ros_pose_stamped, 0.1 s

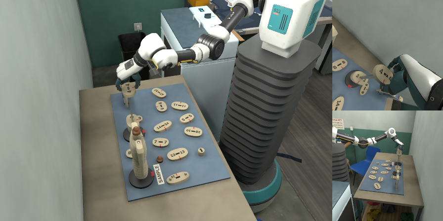R 673 -291 293, -13 -20 -97, 86 -50 -1, 32, tips 15 15 124, 15 79 125, 6 45 63, -10 43 56, -22 42 51. Base. Camera 1182 442 979, -52 -52 -68, -71 70 0
pose: {position: {x: 0.6729, y: -0.2913, z: 0.2927}, orientation: {x: 0.860, y: 0.496, z: -0.107, w: 0.057}}
gripper: {position: 0.0316}
thumb: {thumb_x: 0.0146, thumb_y: 0.0153, thumb_z: 0.1241}
index: {index_x: 0.0146, index_y: 0.0790, index_z: 0.1251}
middle: {middle_x: 0.0062, middle_y: 0.0447, middle_z: 0.0628}
ring: {ring_x: -0.0104, ring_y: 0.0427, ring_z: 0.0557}
little: {little_x: -0.0221, little_y: 0.0421, little_z: 0.0508}
base: {forward: 0.0000, left: 0.0000, turn_left: 0.000}

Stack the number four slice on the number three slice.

pose: {position: {x: 0.6731, y: -0.2913, z: 0.2814}, orientation: {x: 0.861, y: 0.496, z: -0.097, w: 0.052}}
gripper: {position: 0.0164}
thumb: {thumb_x: 0.0153, thumb_y: 0.0311, thumb_z: 0.1214}
index: {index_x: 0.0160, index_y: 0.0647, index_z: 0.1232}
middle: {middle_x: 0.0062, middle_y: 0.0442, middle_z: 0.0635}
ring: {ring_x: -0.0106, ring_y: 0.0429, ring_z: 0.0555}
little: {little_x: -0.0214, little_y: 0.0413, little_z: 0.0515}
base: {forward: 0.0000, left: 0.0002, turn_left: 0.000}
